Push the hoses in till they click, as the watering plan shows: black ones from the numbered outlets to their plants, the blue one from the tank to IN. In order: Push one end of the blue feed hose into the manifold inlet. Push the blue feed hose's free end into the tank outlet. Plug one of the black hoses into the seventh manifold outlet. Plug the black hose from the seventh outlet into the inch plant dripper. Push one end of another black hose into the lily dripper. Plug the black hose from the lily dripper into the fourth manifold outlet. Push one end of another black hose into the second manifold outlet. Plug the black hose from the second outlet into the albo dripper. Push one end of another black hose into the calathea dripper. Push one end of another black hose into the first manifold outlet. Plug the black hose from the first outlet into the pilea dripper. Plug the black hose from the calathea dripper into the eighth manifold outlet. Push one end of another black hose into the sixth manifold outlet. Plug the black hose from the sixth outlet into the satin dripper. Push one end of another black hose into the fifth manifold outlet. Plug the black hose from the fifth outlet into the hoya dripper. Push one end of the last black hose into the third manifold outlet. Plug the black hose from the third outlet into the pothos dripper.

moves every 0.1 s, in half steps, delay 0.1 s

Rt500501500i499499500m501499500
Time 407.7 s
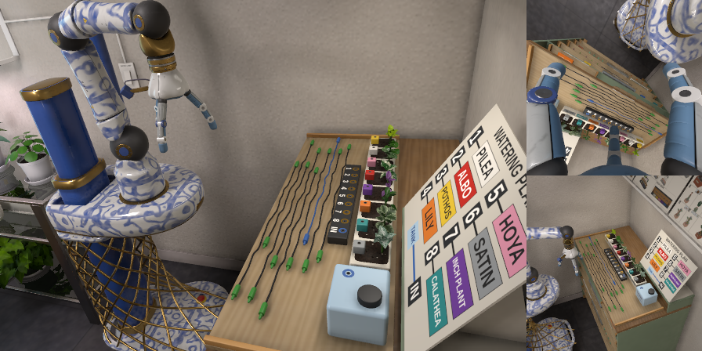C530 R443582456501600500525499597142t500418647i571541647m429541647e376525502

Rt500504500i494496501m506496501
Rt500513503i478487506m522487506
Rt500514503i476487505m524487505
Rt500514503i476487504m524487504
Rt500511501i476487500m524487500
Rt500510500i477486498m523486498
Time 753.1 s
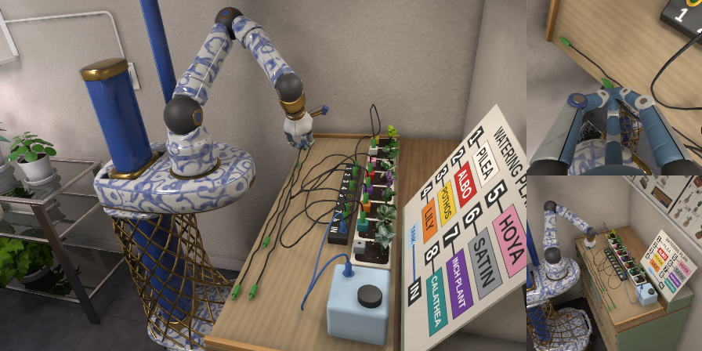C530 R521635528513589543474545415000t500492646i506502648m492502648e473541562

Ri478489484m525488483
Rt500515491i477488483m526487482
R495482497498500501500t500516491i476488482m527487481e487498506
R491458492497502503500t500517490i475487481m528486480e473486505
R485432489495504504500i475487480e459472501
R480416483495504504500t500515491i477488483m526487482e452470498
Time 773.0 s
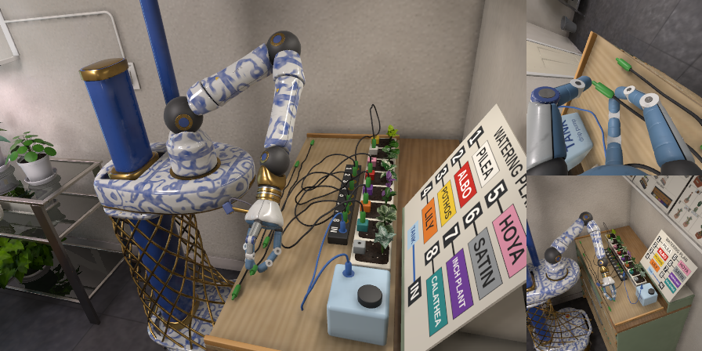C530 R482650408474567431523574563027t500455647i509505647m491505647e511555513

Rt500504503
Rt500504503
Rt500504502
Rt500505502
Rt500507501
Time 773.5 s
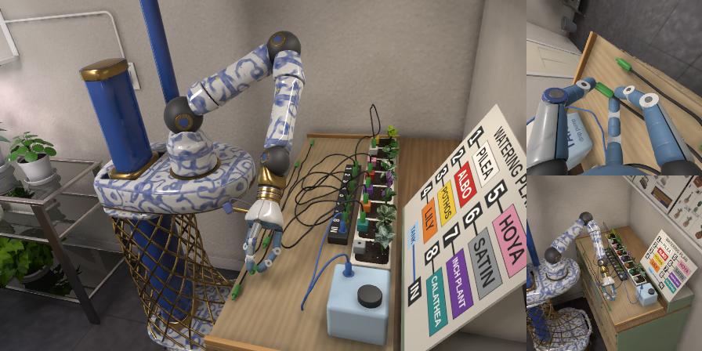C530 R482650408474567431523574563021t500462650i508504647m492505647e511555513

Rt500507501m502499499
Rt500510499m503498498
Rt500510499m504498498
Rt500510498m504498497
Rt500510499
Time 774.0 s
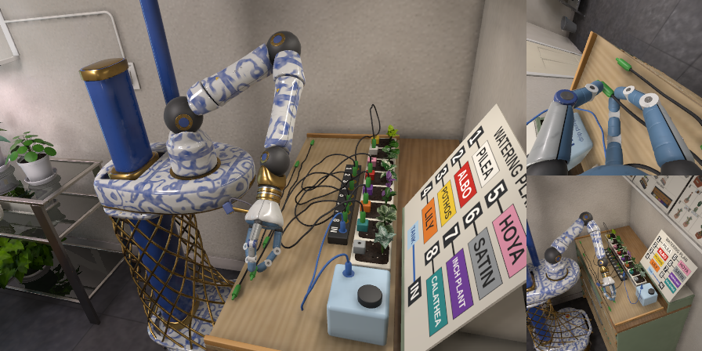C530 R482650408474567431523574563012t500474650i508504647m493504646e511555513

Rt500510498
Rt500507497m498501501
R500490500t500513494i490494494m507495496
R500476500t500520490i480488487m517489489
R498464501502500499500t500520489i478486484m521487485
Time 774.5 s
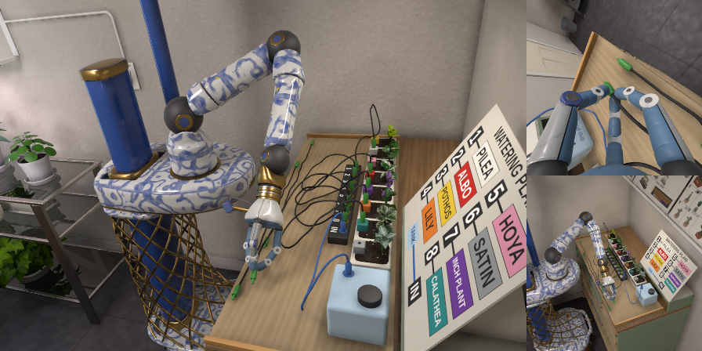C530 R482649408474567431523574563005t500484647i507505646m494504646e511554513

R498458501506500498500t500517491i481488487m518489488
R500462500512500495500t500517491m517489488
R500470503518500493500
R500478503522502492500
R500480503526502491500
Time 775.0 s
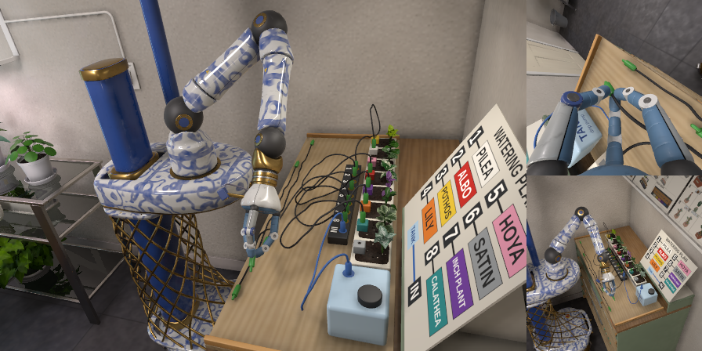C530 R482640409477575438526566570003t500485647i506504646m495504646e503541511

R500480503526500491500e447442458
R500480503525500492500
R500482503520500493500
R501486502518500493500
R501492502512500495500
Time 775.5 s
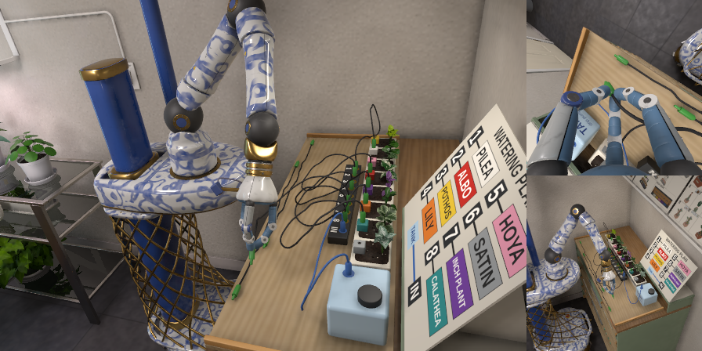C530 R483635410483588455530548582003t500485647i506504646m495504646e490527501

R500496500
hold
hold
hold
hold
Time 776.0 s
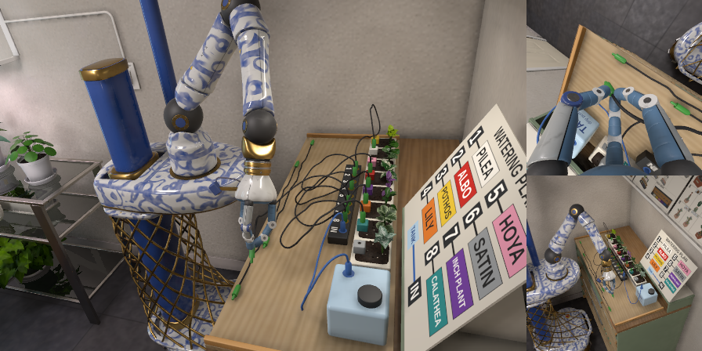C530 R483634410485590458531545584003t500485647i506504646m495504646e487525499

hold
R510478499503498500500
R520456499507496502500
R527436498510492502500
R534422497513490503500t500519490i479487484m519488485
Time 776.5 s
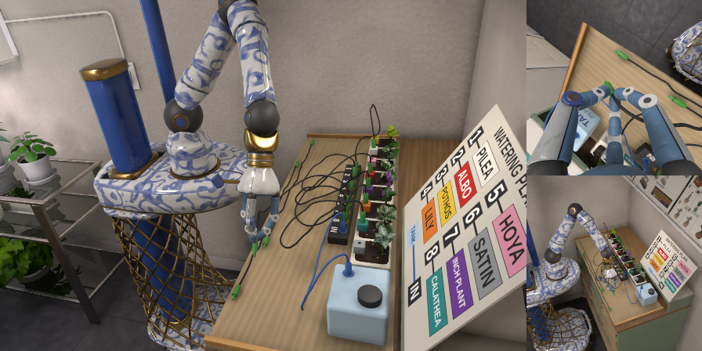C530 R486628410485591461529542586003t500485647i506504646m495504646e485523500

R541408497515490503500t500521489i476486482m521486483e472482507
R550404497517488504500t500523487i474484479m524485480e479488499
R570418496524480504500e496500477
R590444493531474503500e523518452
R606474490535470502500e543540433
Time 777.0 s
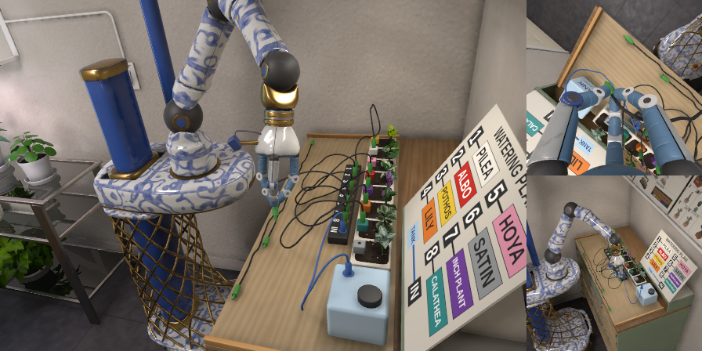C530 R500605410487596474514527595002t500485647i506504646m496504645e479519500

R614496491537468501500e553556420
R616512492538466499500e554570408
R611528493537468495500e548580405
R593558496530474493500e540578420
R569582502523480494500e532570442
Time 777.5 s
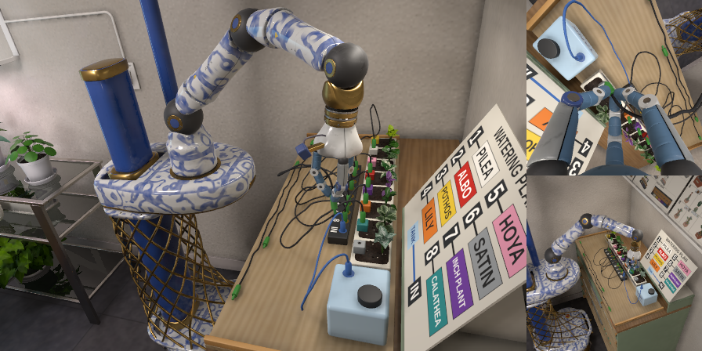C530 R529606409490599503486496599002t500485647i506504646m496504645e493535480

R544586513513488494500e525546474
R528578518
R519560520
R515542518
R507522512
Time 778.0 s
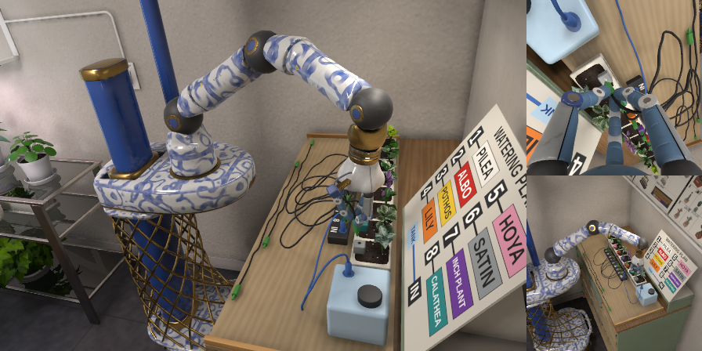C530 R539625413492599510479488597002t500485647i506504646m496504645e499547473

hold
hold
hold
hold
hold
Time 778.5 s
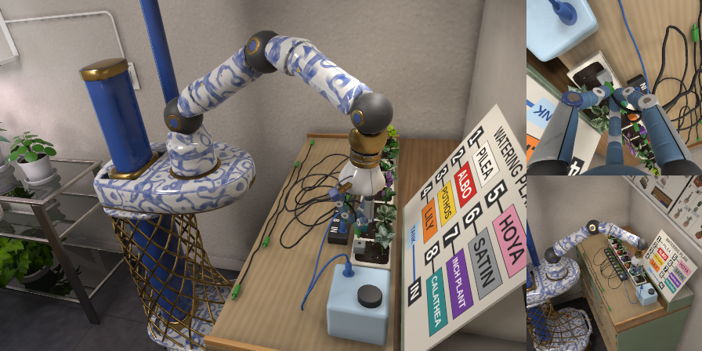C530 R540627414493599510479489597002t500485647i506504646m496504645e500547474

hold
hold
hold
hold
hold
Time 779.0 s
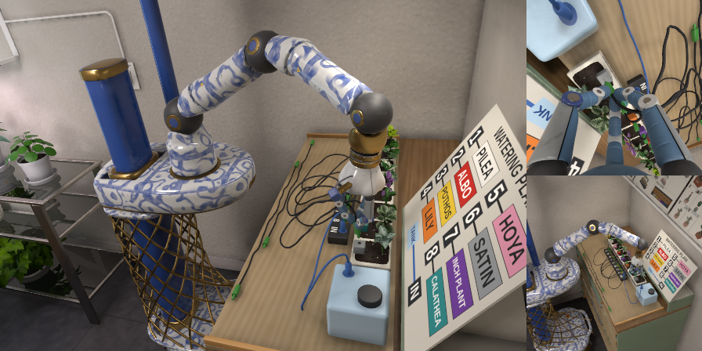C530 R540627414493599510479489597002t500485647i506504646m496504645e500547474

hold
R499506496
R498512491
R501512494
R501510502
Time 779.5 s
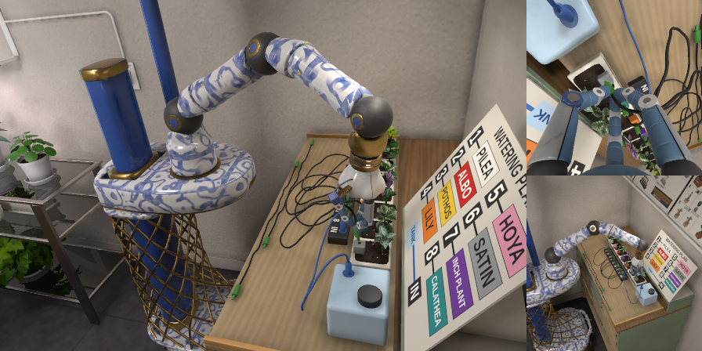C530 R539628413493599510479488597002t500485647i506504646m496504645e500548473

R504508505
R503508503
R501506502t500520489i477486483m520487484
R501506502i478487483
hold
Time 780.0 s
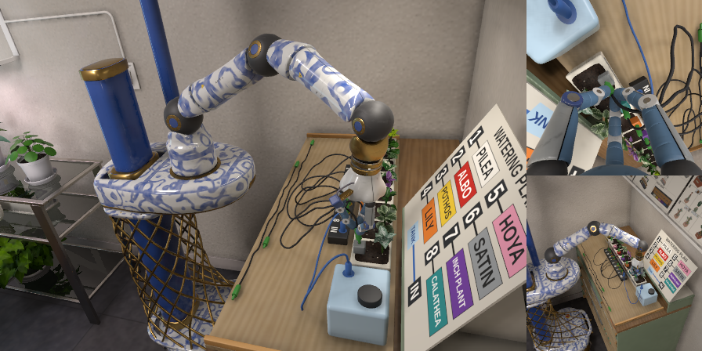C530 R540630413493599510479489597002t500485647i506504646m496504645e501548473

hold
Rt500516492i482488487m516489488
hold
hold
R500502497495500497500t500517491
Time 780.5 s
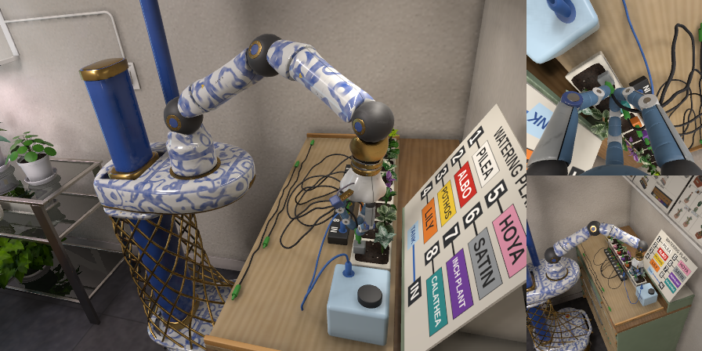C530 R540631413493599510479488597003t500485647i506504646m496504645e501549473

R503502495488500492500
R505502493487500490500t500518490i480488485m518488486
R505504493487500490500t500517491i481488486m517489487
R502508496t500511495i486492491m512492492
R502512499t500506497i491495495m507495496
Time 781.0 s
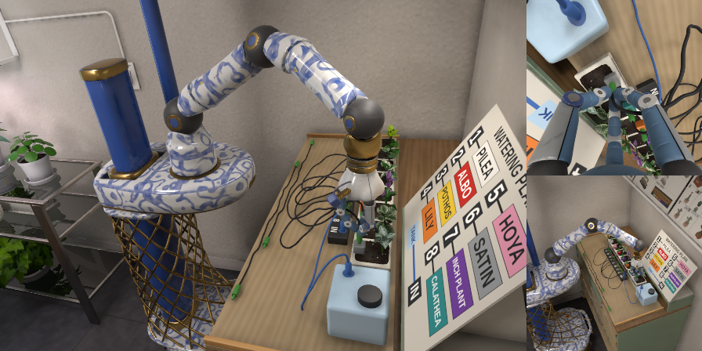C530 R541631412500600501479499598001t500487646i506504646m495503645e500544477

R502516499t500505498i493496496m505496497
R502518499
R500518500
R501520502
hold
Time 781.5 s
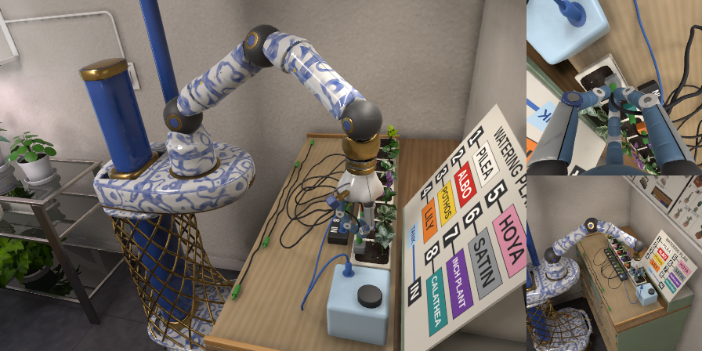C530 R541632412500600500479500598002t500486647i507504646m495503645e500544477

hold
hold
R502508499
R502500499e504504505
R502496499
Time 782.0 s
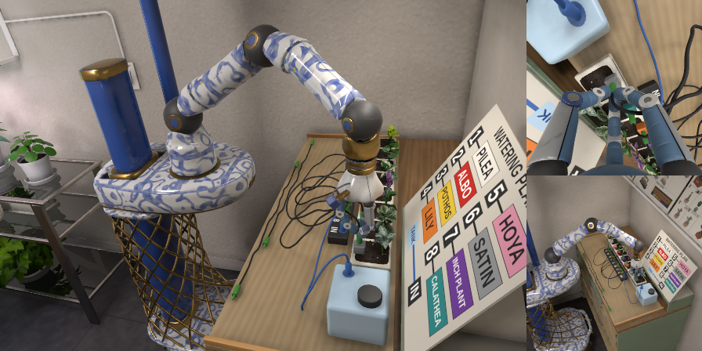C530 R541632412500600500479500598002t500486647i507504646m495503646e500544477

R501492502
R500492500
hold
hold
hold
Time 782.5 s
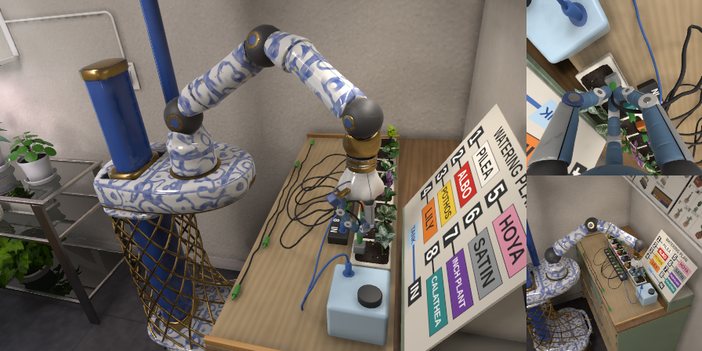C530 R541631412500600500479500598002t500487646i507503646m494503646e500544478

R500498500
R500496500
hold
R500496500
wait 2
Rt500504498i494497497m505498497
Rt500501499i500500499m500501499
R500500500t500497500i506504500m493504500
Rt500495500i509505500m490506500
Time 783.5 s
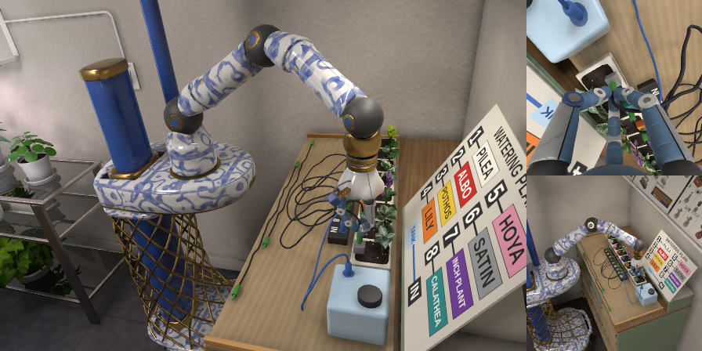C530 R541630412500600500479499598002t500487646i506504646m494503646e500544478

Rm491505501
hold
Rm498501501
hold
hold
